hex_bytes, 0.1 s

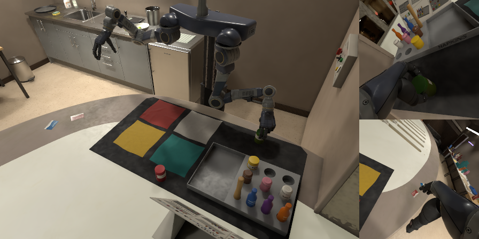R -467 600 1272, 0 100 0, -69 0 -72, 96, tips 15 -12 123, 21 106 124, 4 106 125, -13 107 122, -28 104 102. L 422 925 883, -1 100 -1, 15 1 99, 45, tips 15 -14 125, 24 -74 126, 7 -75 125, -9 -40 59, -21 -40 54. Base. Camera 989, -3 67 74, 100 4 0

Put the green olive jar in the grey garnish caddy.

8008008008008008000008008008008008008008008008008008008008008008007FC8007B9800800800AF68008008008008008008008008007F47F67EF800800800800800800
